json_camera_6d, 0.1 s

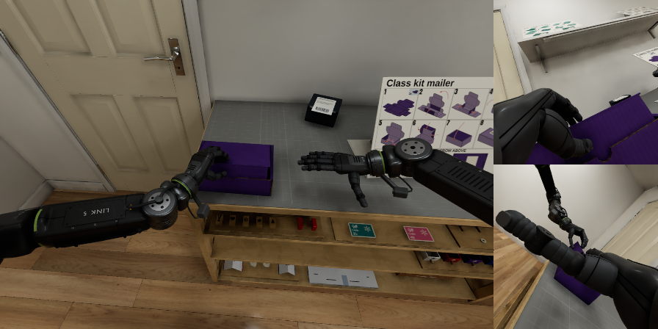R 206 49 577, -46 55 69, -87 -43 -24, 81, tips 102 1 26, 22 120 81, 3 129 86, -15 122 82, -33 105 70. L -61 -1 580, 54 0 84, -12 99 7, 28, tips 14 -16 105, 18 -56 105, 3 -56 105, -10 -62 102, -23 -54 92. Base. Head 6 46. Camera 530, 0 -69 -72
{"right": {"position": [0.206, 0.049, 0.577], "rotation": [-0.169, 0.710, -0.684, -0.870, -0.434, -0.236], "gripper": 0.081, "thumb": [0.102, 0.001, 0.026], "index": [0.022, 0.120, 0.081], "middle": [0.003, 0.129, 0.086], "ring": [-0.015, 0.122, 0.082], "little": [-0.033, 0.105, 0.070]}, "left": {"position": [-0.061, -0.001, 0.580], "rotation": [0.830, 0.137, -0.540, -0.117, 0.991, 0.071], "gripper": 0.028, "thumb": [0.014, -0.016, 0.105], "index": [0.018, -0.056, 0.105], "middle": [0.003, -0.056, 0.105], "ring": [-0.010, -0.062, 0.102], "little": [-0.023, -0.054, 0.092]}, "base": [0.000, 0.000, 0.000], "head": [0.105, 0.803]}

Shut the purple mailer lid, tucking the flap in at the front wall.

{"right": {"position": [0.206, 0.049, 0.577], "rotation": [-0.168, 0.710, -0.684, -0.869, -0.434, -0.237], "gripper": 0.081, "thumb": [0.103, 0.000, 0.027], "index": [0.022, 0.121, 0.081], "middle": [0.003, 0.129, 0.085], "ring": [-0.015, 0.122, 0.082], "little": [-0.032, 0.104, 0.071]}, "left": {"position": [-0.063, 0.005, 0.577], "rotation": [0.839, 0.052, -0.542, -0.134, 0.984, -0.113], "gripper": 0.026, "thumb": [0.013, -0.017, 0.105], "index": [0.018, -0.056, 0.105], "middle": [0.003, -0.056, 0.105], "ring": [-0.010, -0.062, 0.102], "little": [-0.023, -0.052, 0.092]}, "base": [0.000, 0.000, 0.000], "head": [0.105, 0.803]}
